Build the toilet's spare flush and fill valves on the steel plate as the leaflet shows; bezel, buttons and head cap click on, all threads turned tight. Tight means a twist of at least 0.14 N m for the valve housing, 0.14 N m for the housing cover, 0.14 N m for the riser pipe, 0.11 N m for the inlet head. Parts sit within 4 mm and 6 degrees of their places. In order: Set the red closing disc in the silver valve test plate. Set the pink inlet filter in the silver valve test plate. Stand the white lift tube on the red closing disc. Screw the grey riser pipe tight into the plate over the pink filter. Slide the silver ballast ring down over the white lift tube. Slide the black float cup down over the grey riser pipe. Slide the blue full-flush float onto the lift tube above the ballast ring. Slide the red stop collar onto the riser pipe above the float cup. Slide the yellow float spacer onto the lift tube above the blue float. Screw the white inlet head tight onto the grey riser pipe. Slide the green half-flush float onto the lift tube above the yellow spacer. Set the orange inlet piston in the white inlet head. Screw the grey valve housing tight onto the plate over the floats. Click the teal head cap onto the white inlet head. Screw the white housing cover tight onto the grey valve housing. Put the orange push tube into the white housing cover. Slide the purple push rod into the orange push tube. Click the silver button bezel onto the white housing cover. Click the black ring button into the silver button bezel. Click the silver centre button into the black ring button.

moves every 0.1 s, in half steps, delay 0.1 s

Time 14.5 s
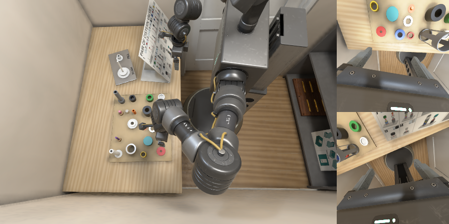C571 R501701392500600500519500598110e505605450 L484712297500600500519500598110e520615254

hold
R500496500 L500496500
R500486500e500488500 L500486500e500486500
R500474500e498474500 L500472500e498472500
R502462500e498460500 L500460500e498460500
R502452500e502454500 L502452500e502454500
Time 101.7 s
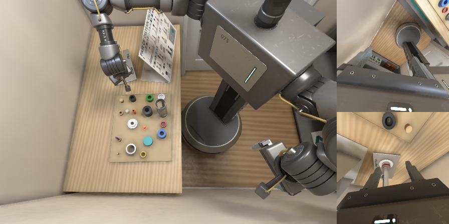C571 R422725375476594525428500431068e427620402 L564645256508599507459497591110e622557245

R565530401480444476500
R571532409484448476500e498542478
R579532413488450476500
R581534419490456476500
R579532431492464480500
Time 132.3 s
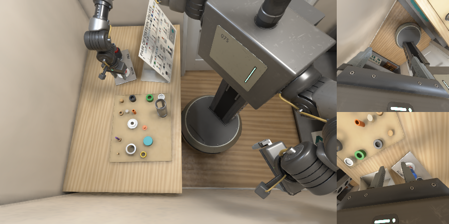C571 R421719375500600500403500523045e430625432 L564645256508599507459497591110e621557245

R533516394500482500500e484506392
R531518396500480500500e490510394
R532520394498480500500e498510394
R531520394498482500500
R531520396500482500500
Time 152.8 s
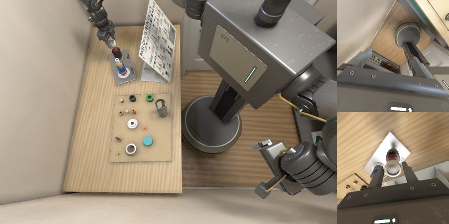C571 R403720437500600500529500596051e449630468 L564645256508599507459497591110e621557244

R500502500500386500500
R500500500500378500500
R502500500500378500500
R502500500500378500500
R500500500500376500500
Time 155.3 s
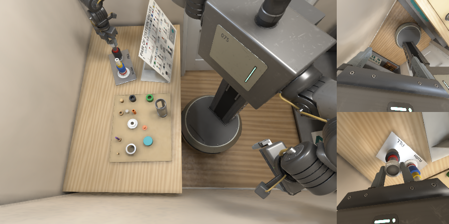C571 R403721436500600500593500463040e449630468 L564645256508599507459497591110e621557244

R500500500500582500500
R502500500500610500500
R502500500500616500500
R502500500500618500500
R502500500500616500500e500494500 Le500502500
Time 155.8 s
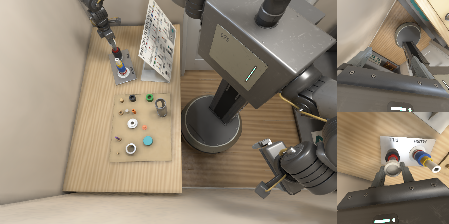C571 R403721436500600500547500412040e449630468 L564645256508599507459497591110e621557244

R502500500500616500500
R502500498500616500500
R502500498500618500500
R502500498500616500500
R502500498500616500500
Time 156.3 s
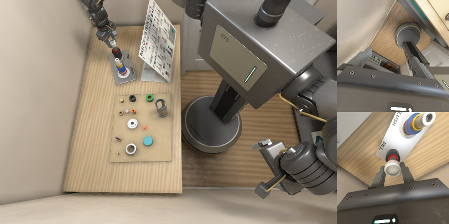C571 R403721437500600500446500416040e449630468 L564645256508599507459497591110e621558244

R502500498500616500500
R500500498500614500500
R500500498500616500500
R500500498500616500500
R500500498500618500500
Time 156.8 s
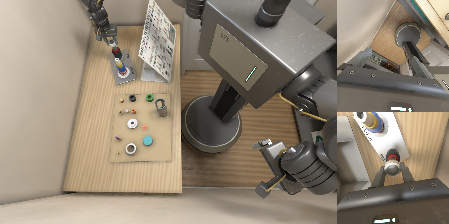C571 R403721437500600500400500505040e450631468 L564645256508599507459497591110e621558244

R500500498500616500500e500494500
R500500498500616500500
R500500498500616500500
R500500498500616500500
R500500498500616500500
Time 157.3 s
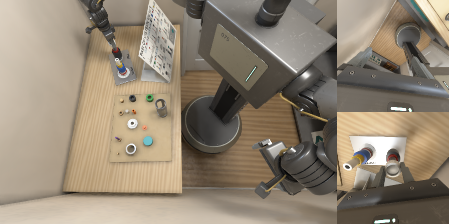C571 R403721437500600500456500590040e449630468 L564645256508599507459497591110e621557243

R500500500500614500500
R500500500500580500500
R500500500500534500500
hold
hold
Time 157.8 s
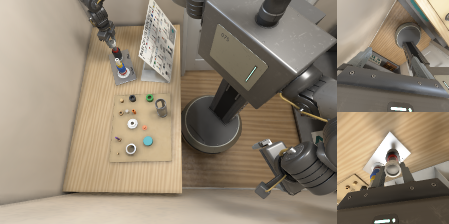C571 R403721436500600500531500595040e450631468 L564645256508599507459497591110e621557243

R500500500500500500511
hold
hold
hold
R500498500500482500500
R500498500500436500500
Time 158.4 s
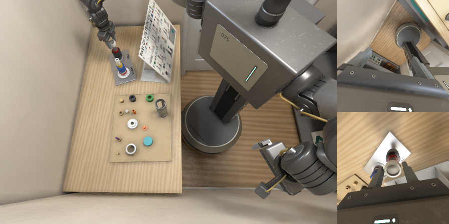C571 R403721436500600500531500595051e450631468 L564645256508599507459497591110e621557243

R500500500500396500500
R500500500500380500500
R500500500500378500500
R500500500500378500500
R500500500500376500500
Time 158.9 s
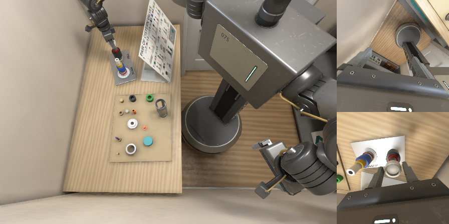C571 R403721436500600500450500586051e450631468 L564645256508599507459497591110e621557243

R500500500500376500500
R500500500500376500500
R500500500500376500500
R502500500500376500500e500494502
R502500500500378502500
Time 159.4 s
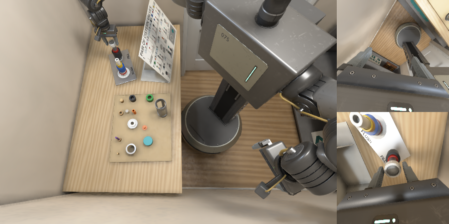C571 R403721436500600500400500492051e450631468 L564645256508599507459497591110e621557243

R500498498500378502500
R500498500500378500500
R500500500500376500500
R500500500500378500500
R500500500500378500500
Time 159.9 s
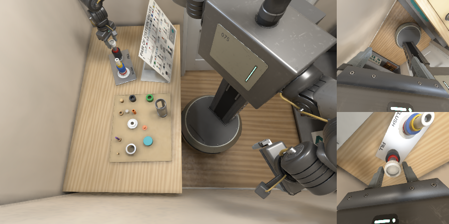C571 R403721436500600500464500407051e450631468 L564645256508599507459497591110e621557243

R500500500500378500500
R500500500500378500500e498494500
R500498500500376502500
R500498500500388502500
R500500500500416500500
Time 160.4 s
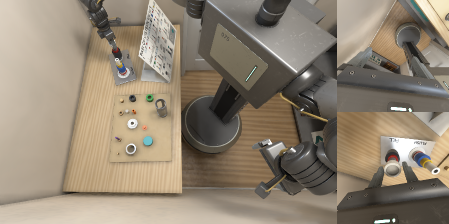C571 R403721436500600500568500426051e449630468 L564645256508599507459497591110e621557243

R500500500500448500479
R500500500500476500500
R500500500
hold
hold
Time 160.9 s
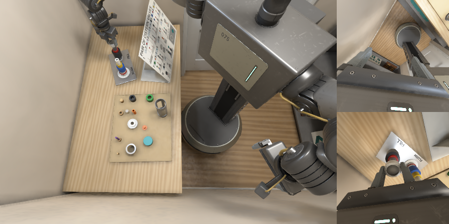C571 R403721436500600500593500462040e450630468 L564645256508599507459497591110e621557243

hold
R500500500500518500500
R500500500500560500500
R500500500500598500500
R500500500500614500500
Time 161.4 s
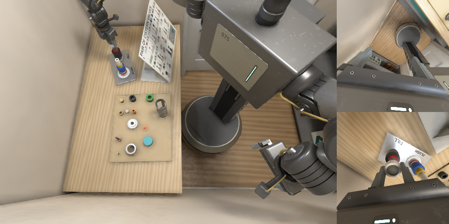C571 R403721436500600500578500437040e449630468 L564645256508599507459497591110e621557243

R500500500500616500500
R500500498500616500500
R500500498500616500500
R500500498500616500500e498496502
R500500498498616500500
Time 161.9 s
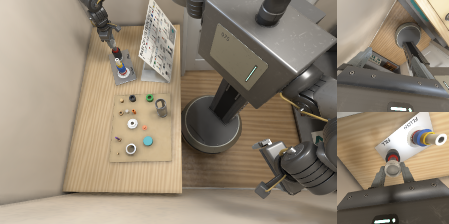C571 R403721437500600500484500401040e449631468 L564645256508599507459497591110e621557243

R500500498500616500500
R500500498500616500500
R500500498498618500500
R500500498500616500500
R500500498500618500500
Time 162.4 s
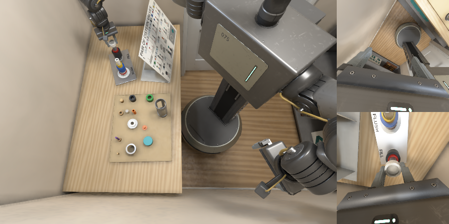C571 R403721437500600500406500466040e449631468 L564645256508599507459497591110e621557243

R500500498500616502500
R500500498500616502500e500496502
R500500498500616500500
R500500498500616500500
R500500498500618502500
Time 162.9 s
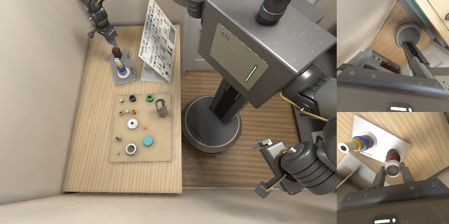C571 R403721437500600500424500565040e449631468 L564645256508599507459497591110e621556243

R500500498500616502500
R500500498500616500500
R500500498500616500500
R500500498500600500500
R500500500500556500500
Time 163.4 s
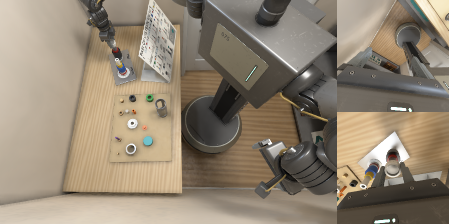C571 R403721436500600500517500598040e450632468 L564645256508599507459497591110e621557243

R500500500500518500500
hold
hold
R500500498500500500511
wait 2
R500500500
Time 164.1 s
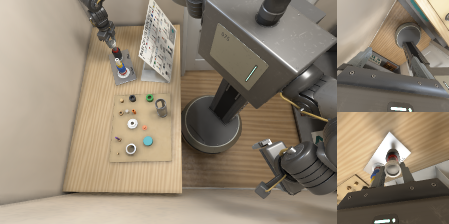C571 R403721436500600500533500595046e450632468 L564645256508599507459497591110e621557243

R500500500500482500500
R500500500500438500500
R502500500500400500500
R502500500500386500500
R500500500500384500500
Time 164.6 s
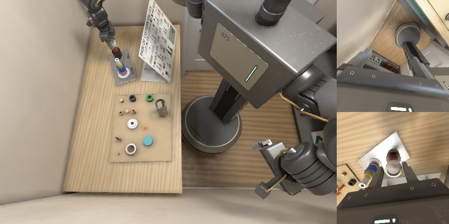C571 R403721436500600500493500600051e450632468 L564645256508599507459497591110e621557243

R500498502500382500500
R500498500500384500500
R500500500500382502500
R500500500500382502500
R500500500502382500500
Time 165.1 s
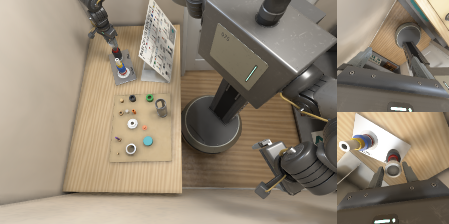C571 R403721436500600500410500543051e450632468 L564645256508599507459497591110e621557243

R500500500502384500500
R500500500500382500500
R500500500500382500500e498492502
R500500500500382500500
R500498500500382500500
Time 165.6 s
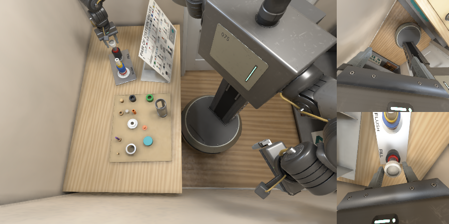C571 R403721436500600500419500442051e450632468 L564645256508599507459497591110e621557243

R502500500500382500500
R500500500500384500500
R500500500500382500500
R500500500500382500500
R502500500500382500500
